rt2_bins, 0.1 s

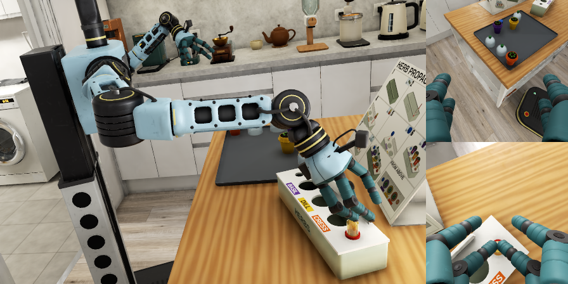R 487 -686 989, 40 -43 -81, -73 -68 0, 36, tips 19 -26 131, 19 26 131, -19 8 131, -19 -7 130. L 406 320 1139, 36 -65 -66, -86 -51 3, 112, tips 19 66 131, 19 -66 131, -19 -66 131, -19 66 131. Camera 161 -1163 1385, 15 91 -39, 96 -22 -15

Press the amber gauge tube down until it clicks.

0 129 128 126 128 128 128 173 128 128 128 128 128 128 128 128 128 128 128 128 128 128 128 128 128 128 0 128 128 128 128 128 128 128 128 128 128 128 128
